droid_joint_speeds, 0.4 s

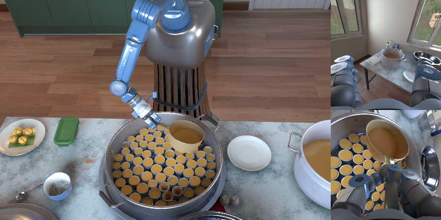R joints 81 47 -22 92 -99 -62 68, 128 -653 223, 69 -5 -72, 49 -71 52, 0, tips 0 -10 112, 16 1 109, -18 10 114. L joints 4 27 2 139 -47 -62 93, 479 34 511, 73 -68 -7, -67 -73 15, 115, tips 0 72 116, 15 -71 117, -15 -71 117. Torso joints 357. Camera 552 -1486 1266, -28 63 -72, 93 36 -5

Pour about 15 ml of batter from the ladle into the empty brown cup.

[-0.05, -0.09, 0.00, 0.15, 0.08, 0.13, -0.15, 1.00, 0.000, 0.000, 0.000, 0.000, 0.000, 0.000, 0.000, 0.000, 0.000, 0.00, 0.00, 0.00, 0.00, 0.00, 0.00, 0.00, 0.00, 0.000, 0.000, 0.000, 0.000, 0.000, 0.000, 0.000, 0.000, 0.000, 0.000]
